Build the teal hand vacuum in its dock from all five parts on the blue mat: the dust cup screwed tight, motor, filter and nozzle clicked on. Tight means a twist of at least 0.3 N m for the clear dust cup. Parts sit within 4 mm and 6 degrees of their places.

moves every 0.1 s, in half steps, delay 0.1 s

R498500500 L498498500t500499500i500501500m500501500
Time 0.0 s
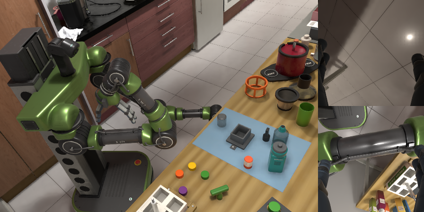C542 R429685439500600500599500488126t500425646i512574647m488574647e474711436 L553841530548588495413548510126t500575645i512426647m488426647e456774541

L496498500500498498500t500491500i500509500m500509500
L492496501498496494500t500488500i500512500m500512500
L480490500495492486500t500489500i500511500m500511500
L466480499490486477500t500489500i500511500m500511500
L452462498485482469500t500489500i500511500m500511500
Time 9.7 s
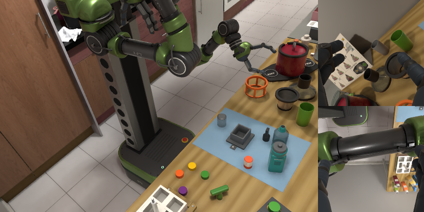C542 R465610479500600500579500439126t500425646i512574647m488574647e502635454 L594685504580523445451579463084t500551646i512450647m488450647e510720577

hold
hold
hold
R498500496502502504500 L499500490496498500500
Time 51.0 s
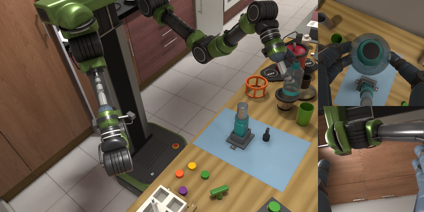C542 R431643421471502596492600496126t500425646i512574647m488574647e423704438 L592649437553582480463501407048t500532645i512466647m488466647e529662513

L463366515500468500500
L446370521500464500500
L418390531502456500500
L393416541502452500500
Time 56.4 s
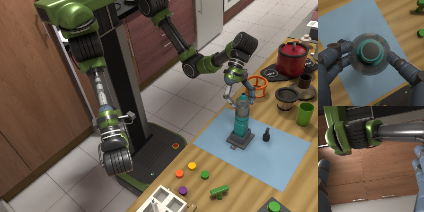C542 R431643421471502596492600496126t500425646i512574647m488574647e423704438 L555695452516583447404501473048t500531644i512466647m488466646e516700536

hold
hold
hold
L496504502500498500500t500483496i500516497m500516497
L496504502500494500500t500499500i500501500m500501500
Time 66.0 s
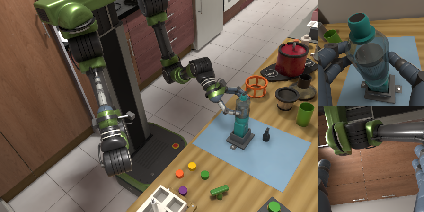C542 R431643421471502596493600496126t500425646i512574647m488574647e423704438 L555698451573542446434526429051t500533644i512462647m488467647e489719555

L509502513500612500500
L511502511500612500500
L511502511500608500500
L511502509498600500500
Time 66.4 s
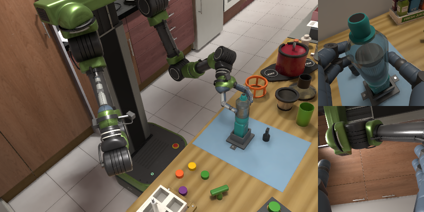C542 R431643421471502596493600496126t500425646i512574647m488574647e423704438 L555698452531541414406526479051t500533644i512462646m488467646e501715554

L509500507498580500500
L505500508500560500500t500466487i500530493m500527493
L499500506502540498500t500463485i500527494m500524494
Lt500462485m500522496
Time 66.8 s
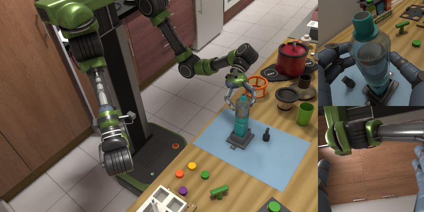C542 R431643421471502596492600496126t500425646i512574647m488574647e423704438 L557698453500540408404525510051t500535646i512464645m488471644e512710550

hold
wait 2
L496502498t500480495i500515498m500512498
Lt500501500i500501500m500501500
L496504496t500502500i500499500m500499500
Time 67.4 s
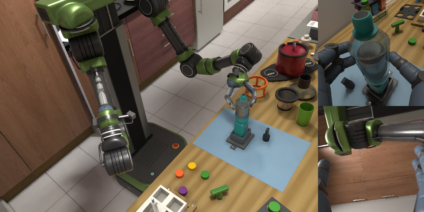C542 R431643421471502596492600496126t500425646i512574647m488574647e423704438 L556698453498540408404525513051t500535646i512463645m488470644e513709550

L496500496t500503500i500498500m500498500
L496488496504504498500t500503500i500498500m500497501
L496468496506496499500t500505500i500496501m500493502
L498434496510486501500i500496501m500491502
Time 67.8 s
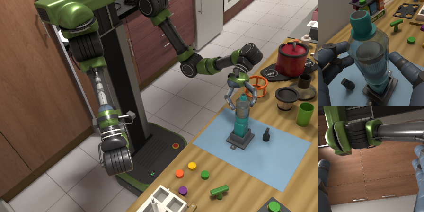C542 R431643421471502596492600496126t500425646i512574647m488574647e423704438 L556698453496541409405526515058t500538646i512460645m488466644e514708549

L500404498516476501500m500491502
L508384499522462504500i500500501m500496501
L518378496529452506500i500502500m500499500
L532390493533440511500m500501500
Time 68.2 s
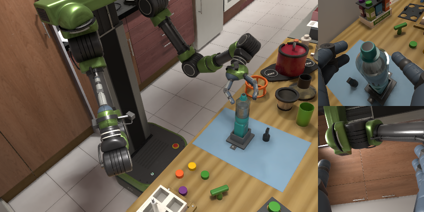C542 R431643421471502596493600496126t500425646i512574647m488574647e423704438 L557684452509549413403524504068t500542646i512457647m488458647e517703543

L543408488537434515500i500502500
L553440485538428519500m500501500
L559466485538426523500
L563494485536426527500
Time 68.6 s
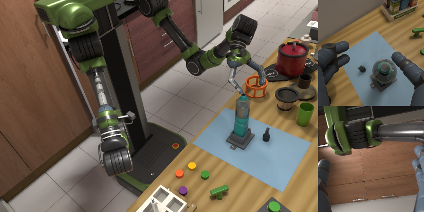C542 R431643421471502596493600496126t500425646i512574647m488574647e423704438 L564671450532567433405518473066t500542646i512459647m488459646e522693532

L561516485535426529500
L557540487533428531500
L553560487529428534500
L547584490525430538500
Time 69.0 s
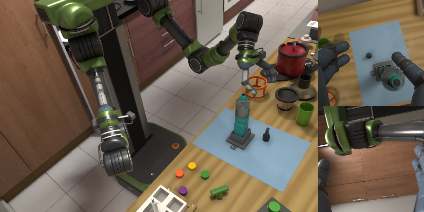C542 R431643421471502596493600496126t500425646i512574647m488574647e423704438 L574674448540584463421512440066t500542646i512459647m488459646e524685525

L539604491521430538500
L530622493517436539500
L522630494513442535500
L514634499509450531500
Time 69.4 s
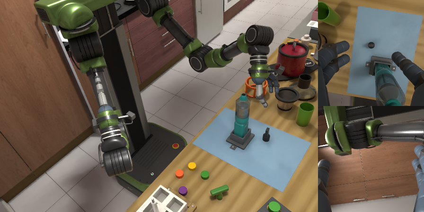C542 R431643421471502596493600496126t500425646i512574647m488574647e423704438 L581691447530595487446506416066t500542646i512459647m488459646e525683523

L508634501504454528500
L504632502502460526500
L502624502502464524500
L502600502500472520500
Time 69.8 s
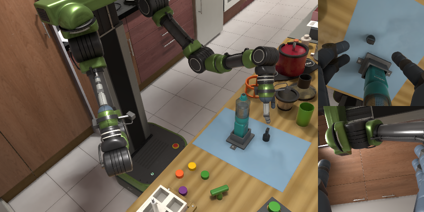C542 R431643421471502596493600496126t500425646i512574647m488574647e423704438 L582712446516599497468502405066t500542646i512459647m488459646e524686526

L500574504499478514500
L500544504
hold
hold
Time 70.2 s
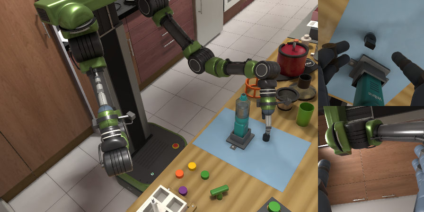C542 R431643421471502596493600496126t500425646i512574647m488574647e423704438 L582724446509600498479500402066t500542646i512459647m488459646e523688527

hold
L500498502500500500500
hold
hold
hold
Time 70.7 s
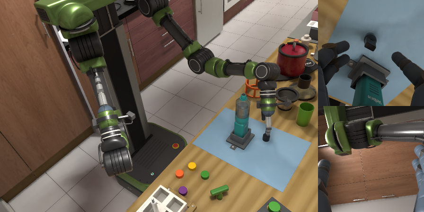C542 R431643421471502596493600496126t500425646i512574647m488574647e423704438 L582725446508600498480500402066t500542646i512459647m488459646e523688527

L498508504t500492500i500508500m500508500
L500520504t500488500i500512500m500512500
L500540502t500496500i500503500m500503500
L504556502t500491498i500507499m500507499
L504568502t500496500i500503500m500503500
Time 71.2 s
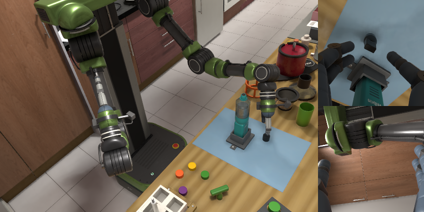C542 R431643421471502596493600496126t500425646i512574647m488574647e423704438 L582729446508600498480500402050t500534646i512466647m488466647e523688527

L504572502t500490498i500507499m500507499
L502560504t500479493i500517496m500517496
L500546504t500496500i500503500m500503500
Lt500507502i500498501m500498501
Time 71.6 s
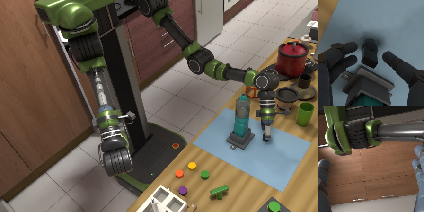C542 R431643421471502596493600496126t500425646i512574647m488574647e423704438 L583739446508600499480500402024t500519642i512477645m488477644e523689528

L498512502
Li500495501
hold
Li500499500
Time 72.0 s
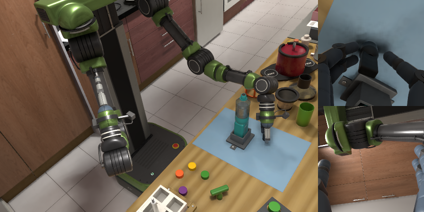C542 R431643421471502596493600496126t500425646i512574647m488574647e423704438 L583742446508600498480500402041t500530645i512472646m488472646e523689528

hold
L500498504t500492500i500508500m500508500
L500500504t500488500i500512500m500511500
Lt500488500i500512500m500511500
Lt500497499i500503499m500502499
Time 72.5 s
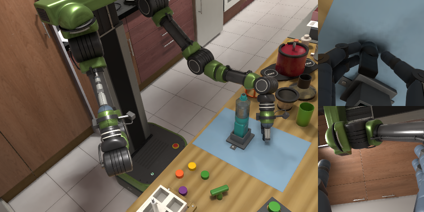C542 R431643421471502596493600496126t500425646i512574647m488574647e423704438 L583742446509600498480500402024t500521646i512480647m488480647e523689528

L498492502t500487494i500510496m500510496
L498478502t500475487i500519492m500519492
L500452502t500469483i500525489m500525489
L500420502500502502500t500471485
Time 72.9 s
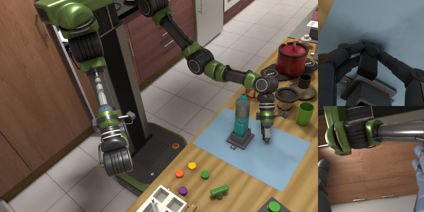C542 R431643421471502596492600496126t500425646i512574647m488574647e423704438 L583739446509600498480500402019t500517643i512481646m488481645e523689528

L500396502502504502500i500526489
L500382502t500473486
L500376502502504502500
L498376504
